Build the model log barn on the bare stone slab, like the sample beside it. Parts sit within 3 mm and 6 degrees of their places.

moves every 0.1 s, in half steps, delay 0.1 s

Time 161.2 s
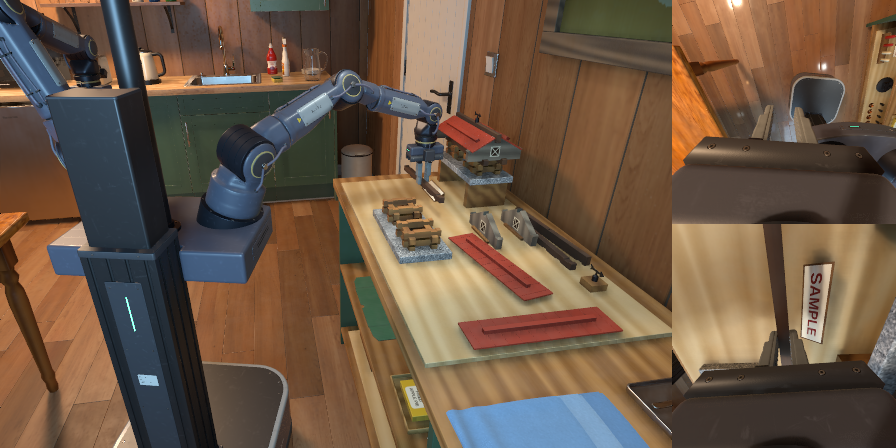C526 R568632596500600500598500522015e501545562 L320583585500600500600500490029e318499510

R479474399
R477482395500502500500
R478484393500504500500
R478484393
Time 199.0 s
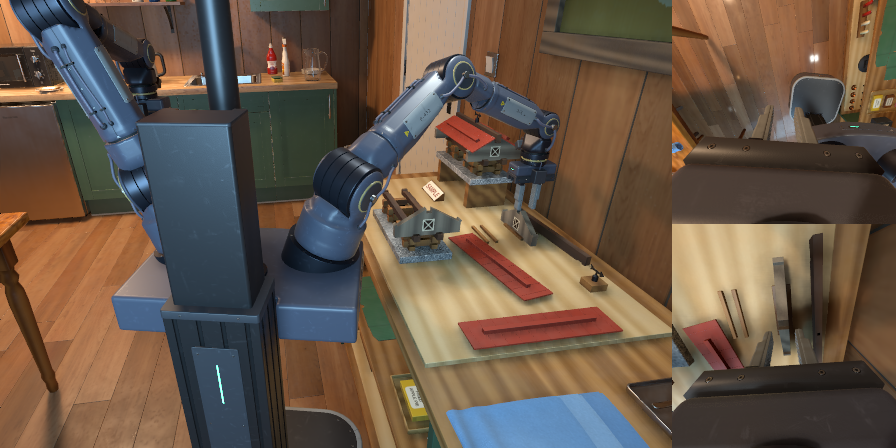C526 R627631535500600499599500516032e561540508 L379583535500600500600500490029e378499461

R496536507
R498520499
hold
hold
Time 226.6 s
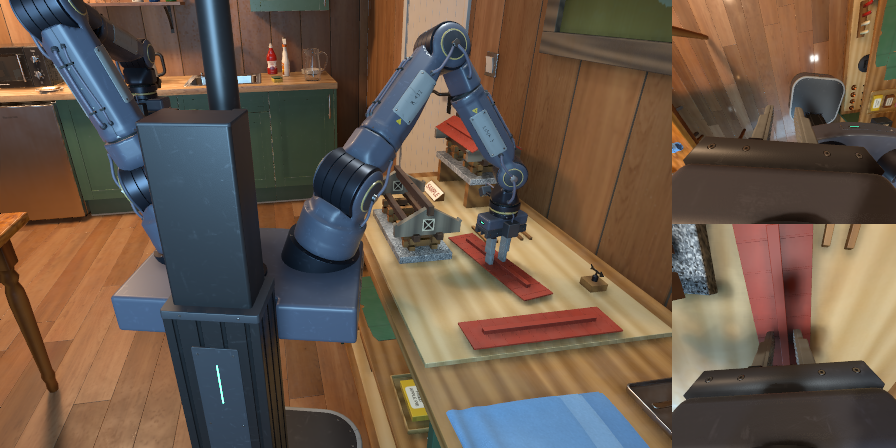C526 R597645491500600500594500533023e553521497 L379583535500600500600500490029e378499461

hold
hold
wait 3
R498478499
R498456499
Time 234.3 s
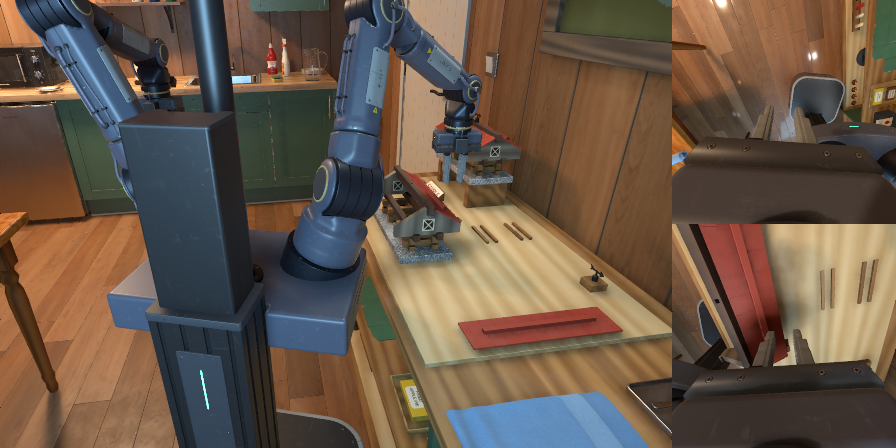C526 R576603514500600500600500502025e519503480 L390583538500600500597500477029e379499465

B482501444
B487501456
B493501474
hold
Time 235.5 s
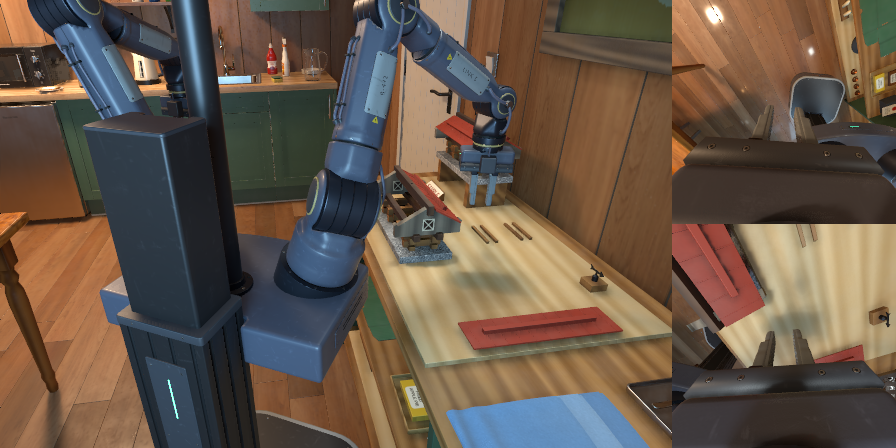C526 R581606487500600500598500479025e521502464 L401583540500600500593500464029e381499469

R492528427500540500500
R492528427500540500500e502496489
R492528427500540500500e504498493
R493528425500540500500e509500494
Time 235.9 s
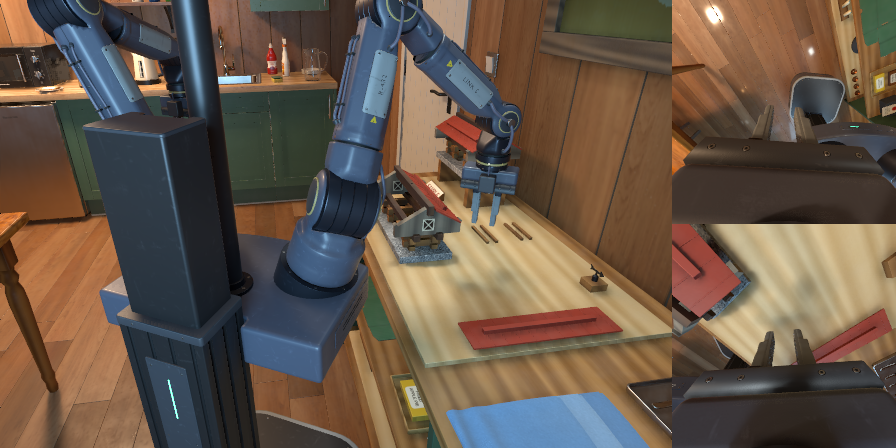C526 R580612472500600500587500451028e522501461 L401583540500600500593500464029e380499469

R491528424500540500500e513500492
R492528427500538500500e516502491
R492528427500540500500e520504492
R492528427500538500500
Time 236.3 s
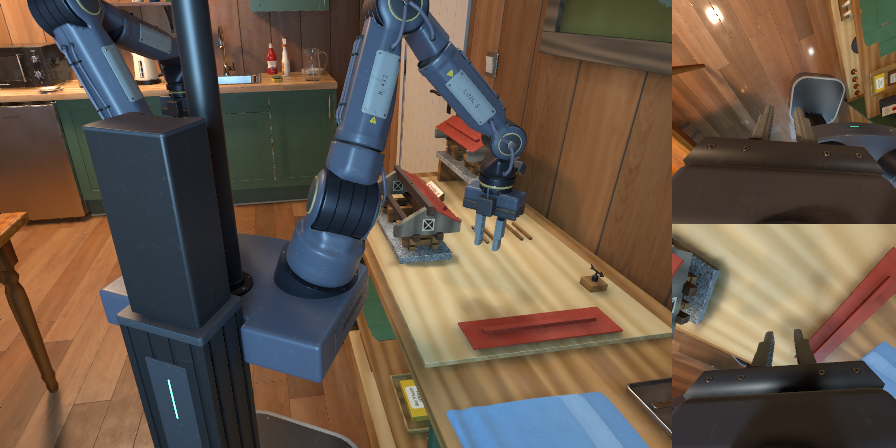C526 R578618456500600500570500428028e525502459 L401583540500600500593500464029e380499469

R492528427500538500500
R491530424500540500500
R492528430500540500500
R494526431500538500500
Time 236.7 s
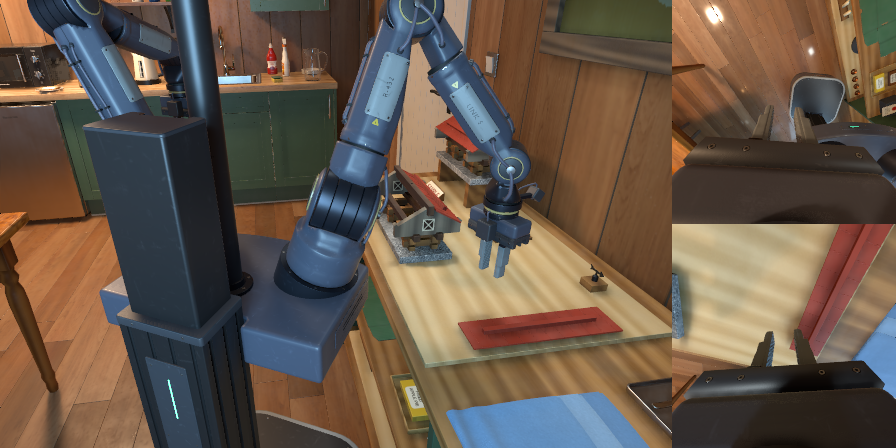C526 R577624441500600501546500411028e532503455 L401583540500600500593500464029e380499469

R493526435498534499500
R492524444500530500500
R495520458500524500500
R496516463500520500500
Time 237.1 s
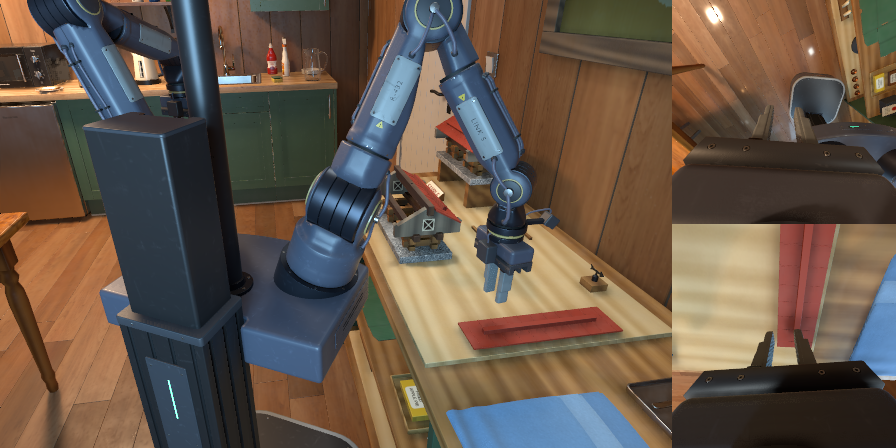C526 R575630430500600501525500403028e539505452 L401583540500600500593500464029e380499469

R496512473500514500500
R496510481500510500500
R497510486500506500500
R500510490500504500500
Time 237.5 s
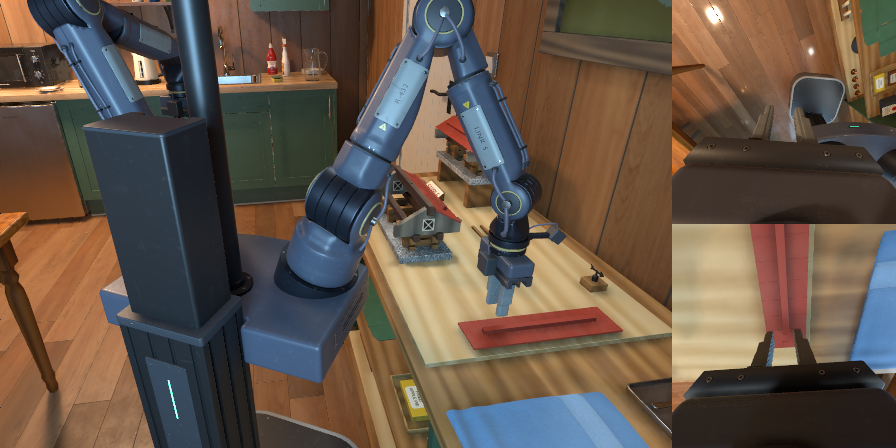C526 R575632425500600500517500402028e543507450 L401583540500600500593500464029e380499469

R499508494
R499506497
R498504499
R498504499
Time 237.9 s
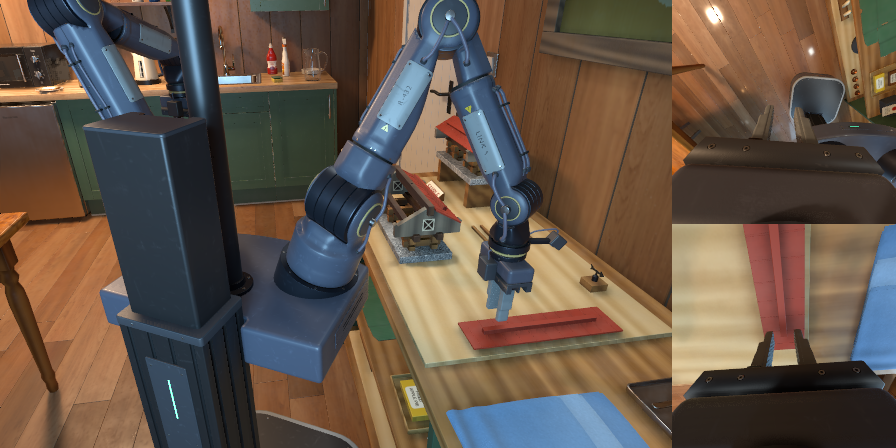C526 R575634425500600500516500401028e545508450 L401583540500600500593500464029e380499469

hold
hold
hold
R518502502e512512518
R540508505e524524528
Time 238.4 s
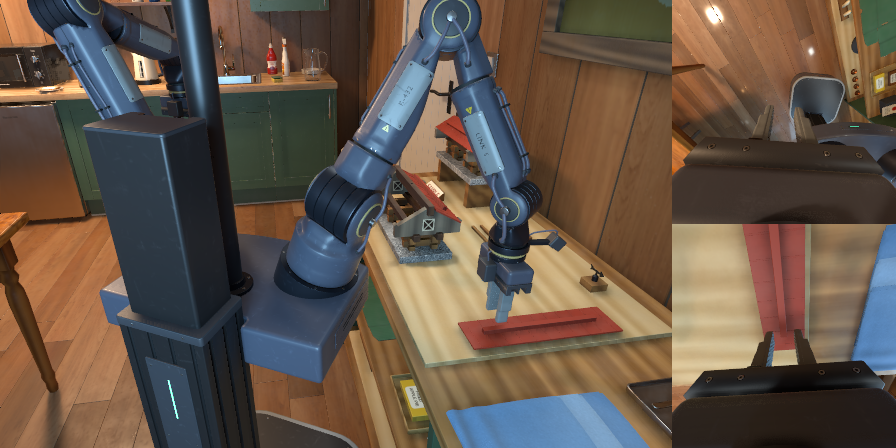C526 R575634425500600500516500401028e546509451 L401583540500600500593500464029e380499469

R565514510e539536531
R582520514
R586526515
R576530513
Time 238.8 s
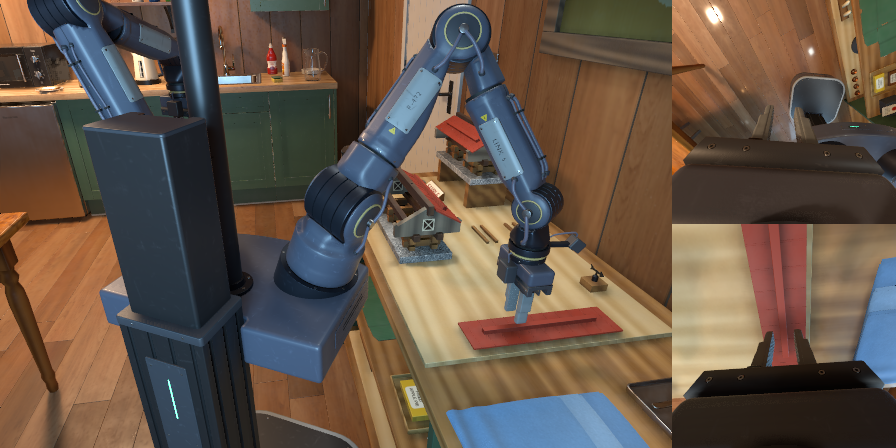C526 R590638427500600500516500401028e556518458 L401583540500600500593500464029e381499469

R549530509
R525530505
R509518501
hold
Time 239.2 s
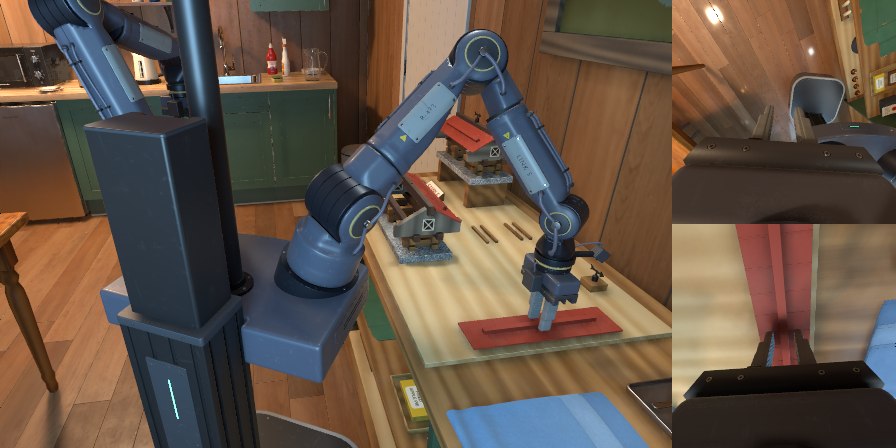C526 R599645429500600500516500401028e562525460 L401583540500600500593500464029e380499469

hold
R498498499500500500472
hold
hold
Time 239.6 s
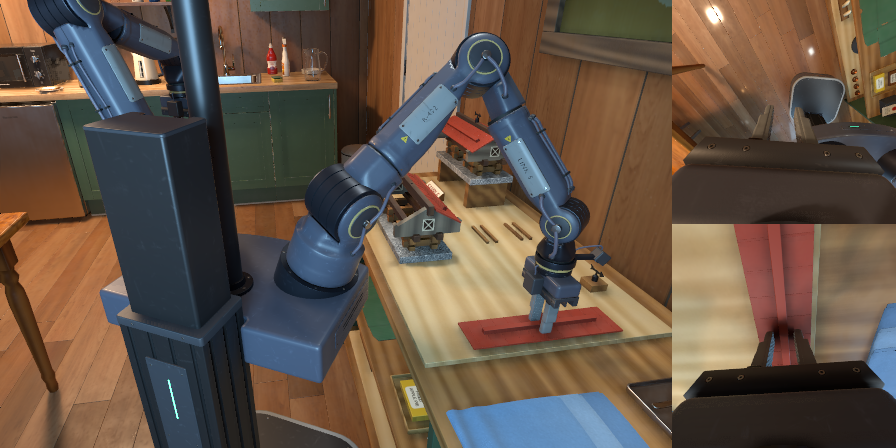C526 R599645429500600500516500401028e562525460 L401583540500600500593500464029e380499469

hold
hold
hold
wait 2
R498478499
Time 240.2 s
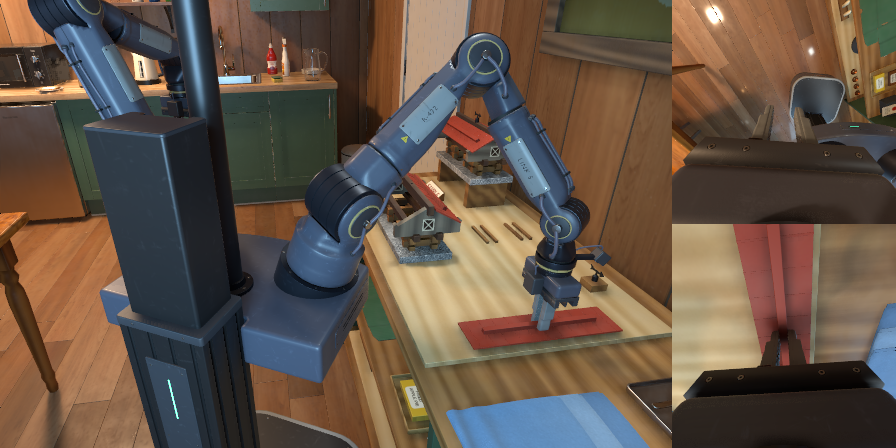C526 R599645429500600500516500401011e562525460 L401583540500600500593500464029e380499469

R498454499
R497434501
R493426503498498499500e452458504
R485424514497492498500e441456509
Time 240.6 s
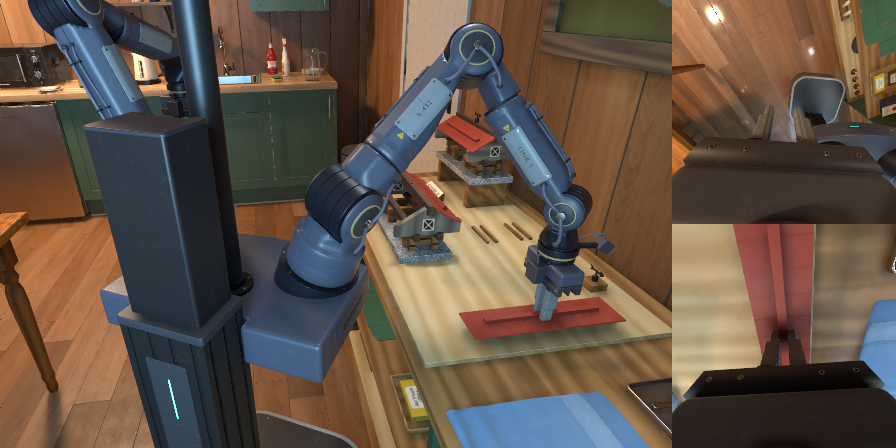C526 R599635429500600500517500401011e554518460 L401583540500600500593500464029e380499469

R477424530496486499500
R468434548493478500500
R456442562489470498500
R448454573489466495500
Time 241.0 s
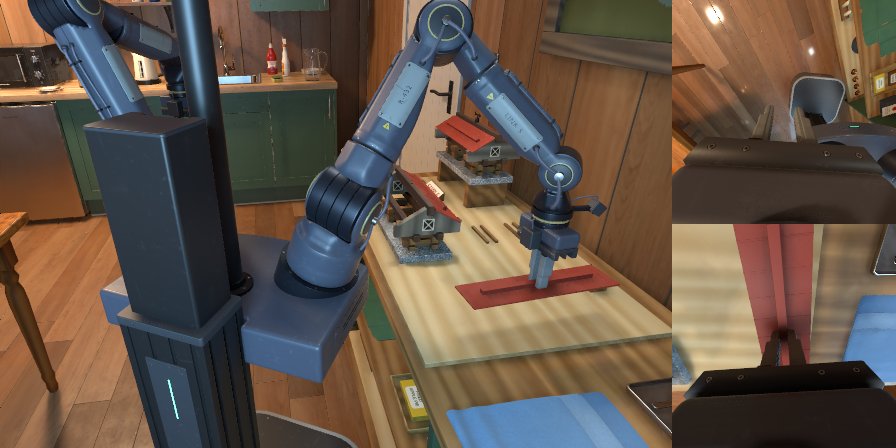C526 R594620437501600496529496404011e537507462 L401583540500600500593500464029e380499469

R446464580489464495500e407476531
R447468582489462495500e408486537
R447468582489462495500e403490533
R445468581492462494500e403494526
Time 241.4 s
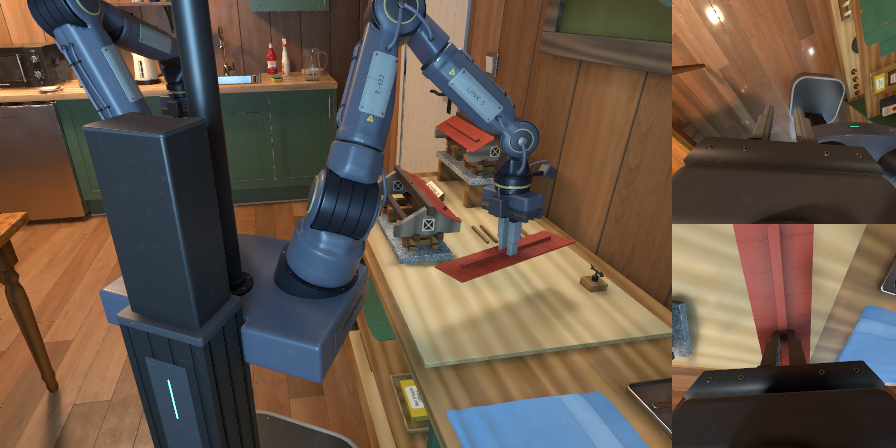C526 R583612454508599489552486416011e517503468 L401583540500600500593500464029e380499469

R444468583492462494500e402498521
R447468582491464492500
R448468581491464492500
R447468582494462491500
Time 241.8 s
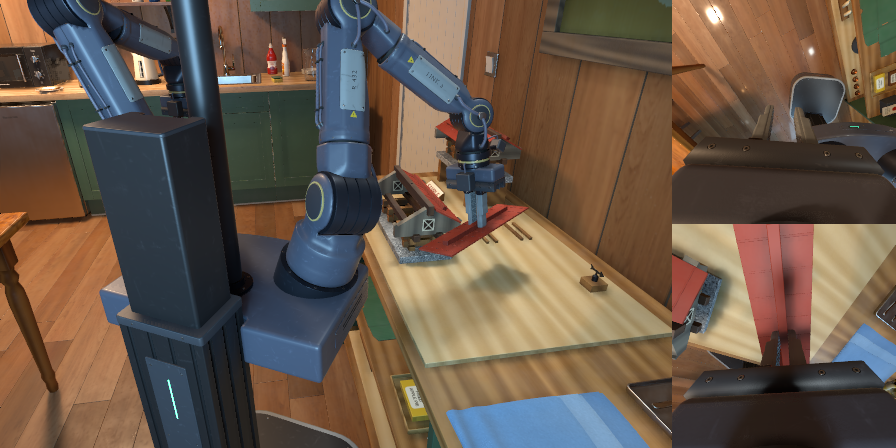C526 R572606471517597485572477434011e496504472 L401583540500600500593500464029e380499469

R450468582494462491500
R448468583495462489500
R450468582495464489500
R448466583495462489500
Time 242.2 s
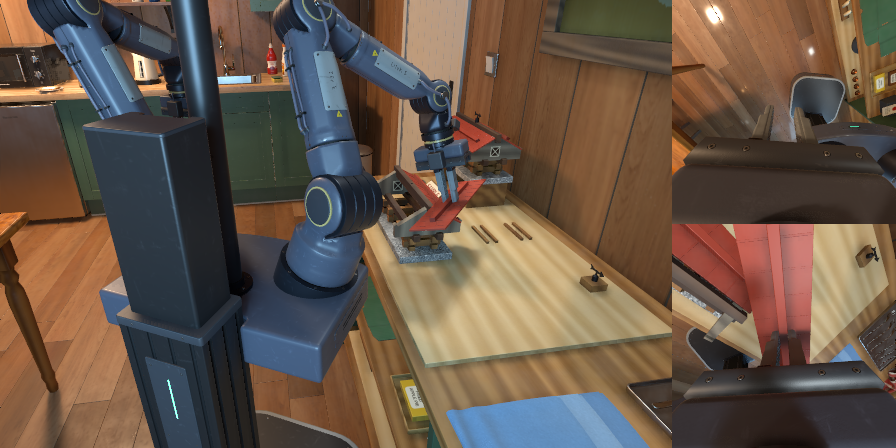C526 R561599489528595486585469457011e480505469 L401583540500600500593500464029e380499469

R448466583495462489500e440516489
R448468583498464489500
R448468583498464489500
R448468583499462487500
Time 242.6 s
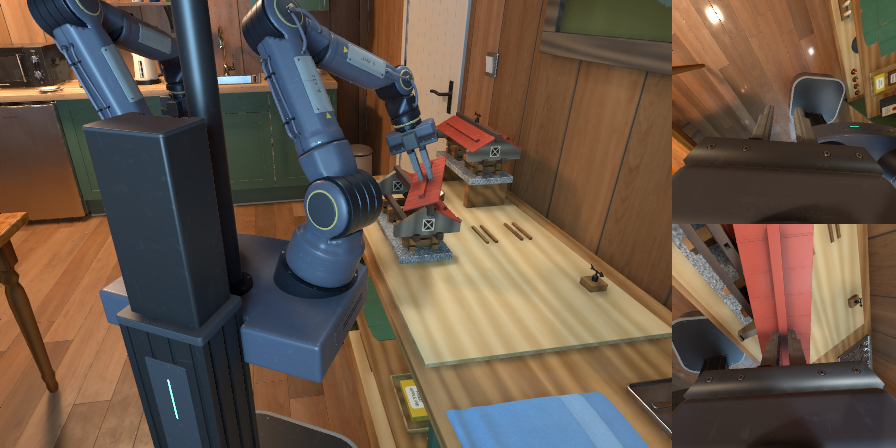C526 R549592507539592492590460482011e469509467 L401584540500600500593500464029e380499469

R448472583501462488500
R451486580501464488500
R456504572501470491500e473518511
R469530554502478494500
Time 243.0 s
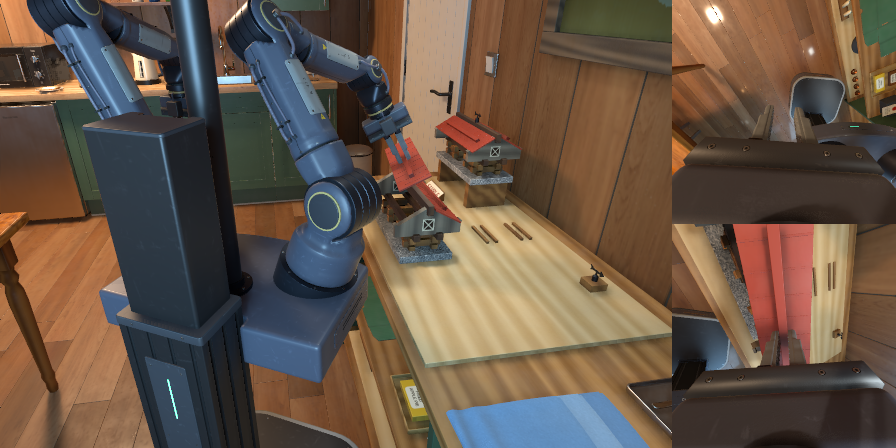C526 R539588525547588503588453507011e463512467 L401583540500600500593500464029e381499469

R479550534502484494500
R491560513
R499560502
R502552497
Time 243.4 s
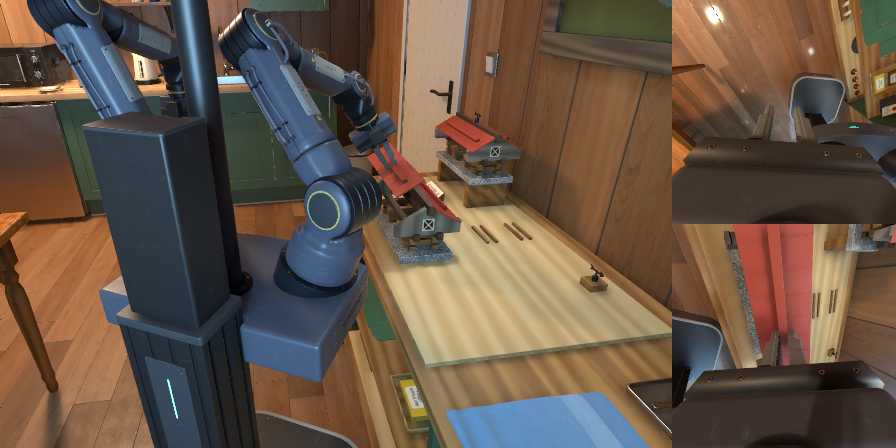C526 R535599532550586508585449514011e461516472 L401584540500600500593500464029e380499469

R501546496
R501534496
R499526497
R501518498
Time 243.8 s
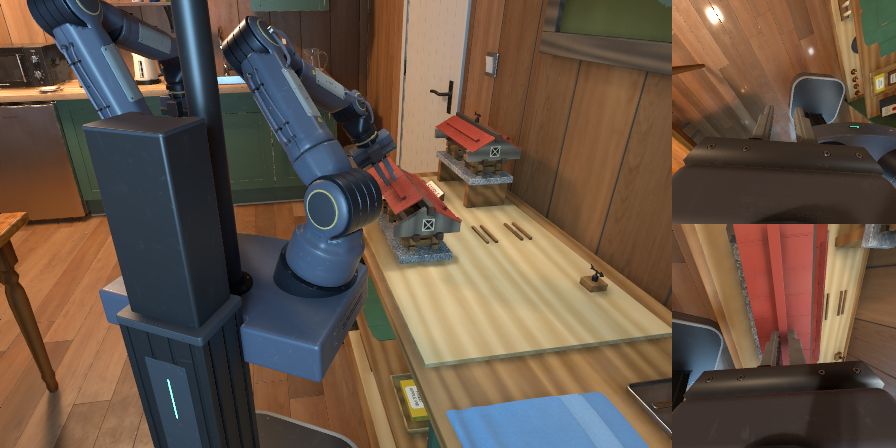C526 R535608532550586508585450514011e461519476 L401584540500600500593500464029e381499469

R501514498
R501510498
R499506497
R501504496
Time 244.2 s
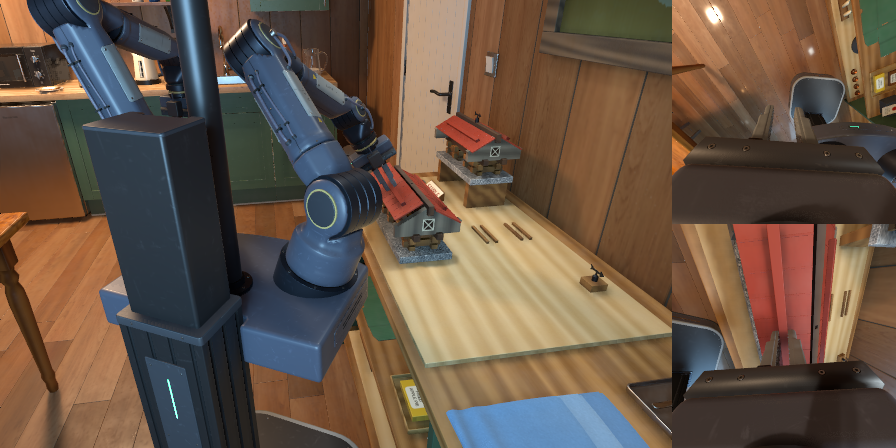C526 R535611532550586508585450514011e461520478 L401584540500600500593500464029e381499469

R502502497
R502502497
hold
R501500498
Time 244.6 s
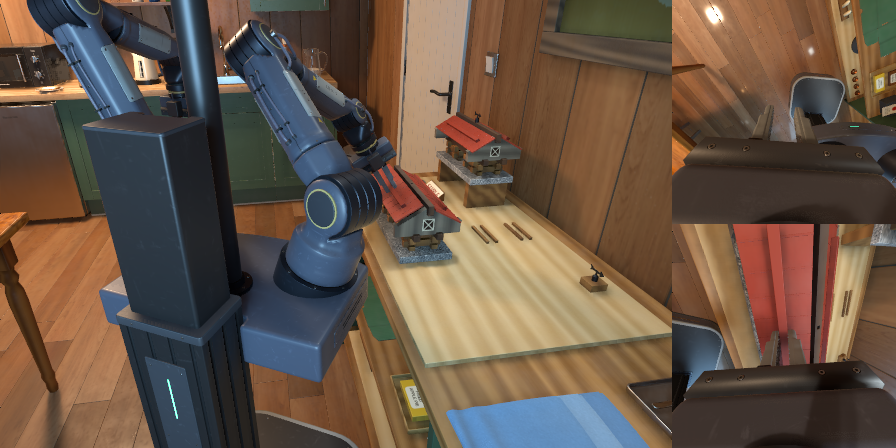C526 R535612531550586508585450514011e461520478 L401584540500600500593500464029e381499469

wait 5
R502498497
hold
hold
hold
R508506498
R513512499
R514514500
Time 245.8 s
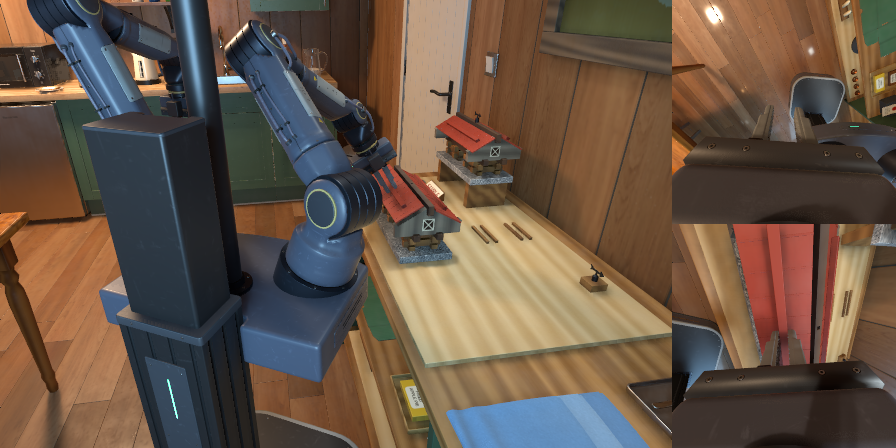C526 R536613531550586508585450514011e462520479 L401584540500600500593500464029e380499469

R510512500
R506508499
R504504498
hold
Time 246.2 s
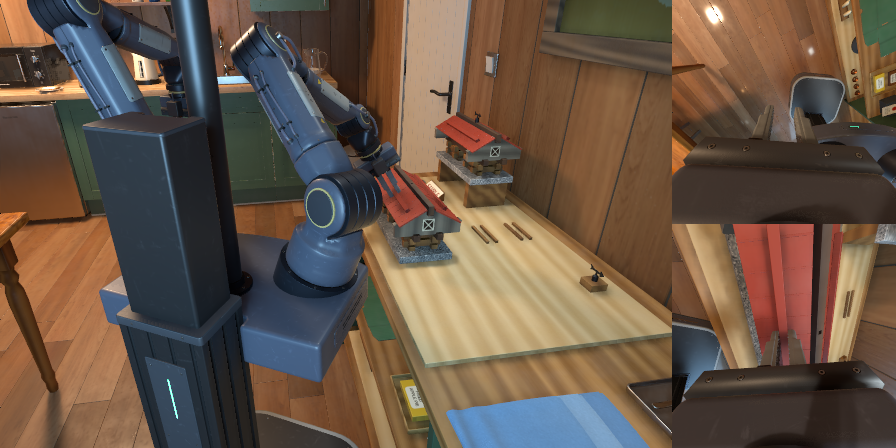C526 R538616532550586508585450514011e463521481 L401584540500600500593500464029e381499469

R501500498
R501500498
hold
R501500498502500501514
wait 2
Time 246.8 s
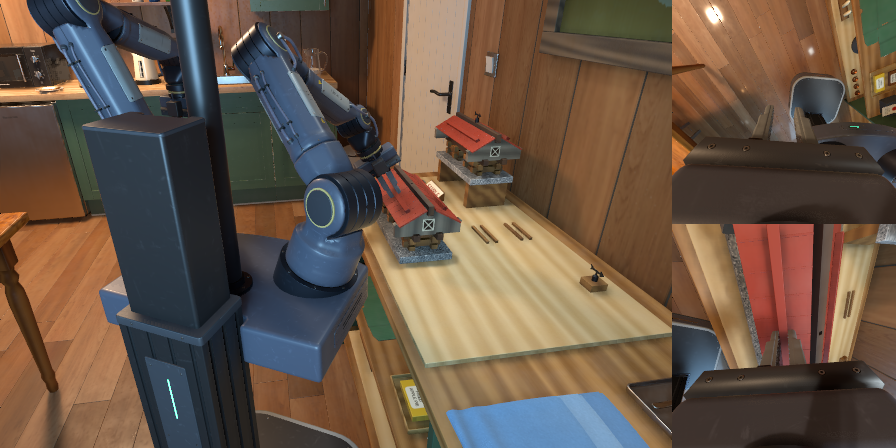C526 R538616532549587508586450514011e463521481 L401584540500600500593500464029e380499469

hold
hold
hold
R501496496500500500500
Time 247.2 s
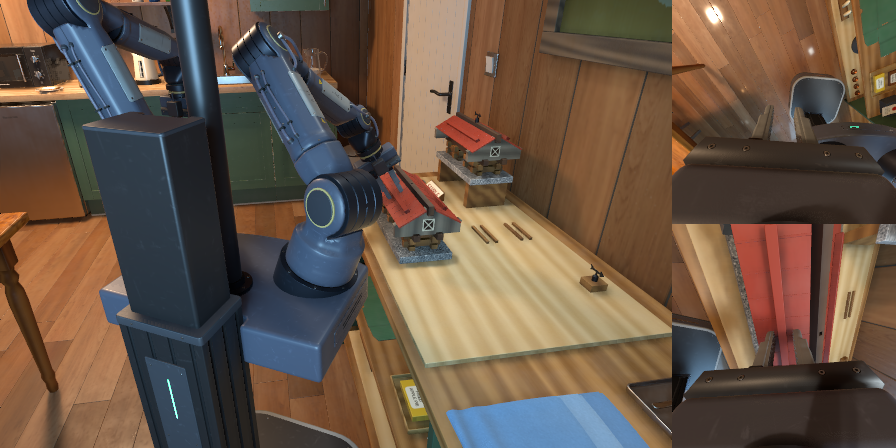C526 R538616532549587508586450514025e463521481 L401584540500600500593500464029e380499469

R493482496e489500488
R489464495e485492476
R497444493e495480468
R516438487501500503500e513468470
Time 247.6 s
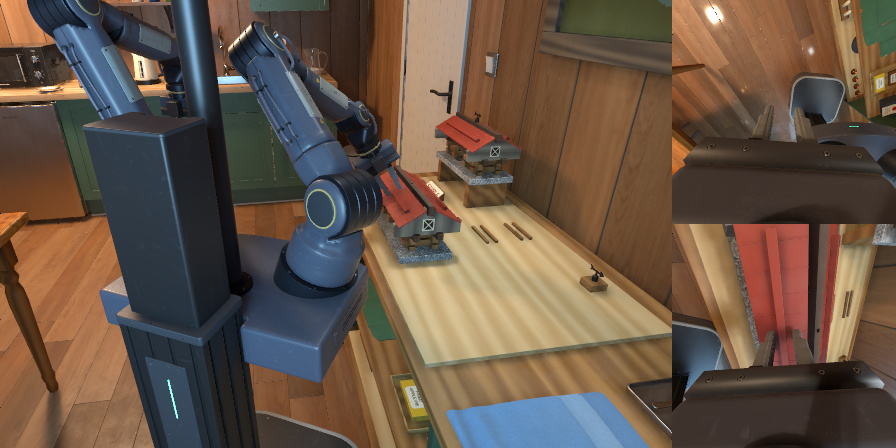C526 R536611532549587508585450514025e462518477 L401584540500600500593500464029e380499469

R545452473498500506500
R570472458499500509500
R589490447498500511500
R595502441498500513500
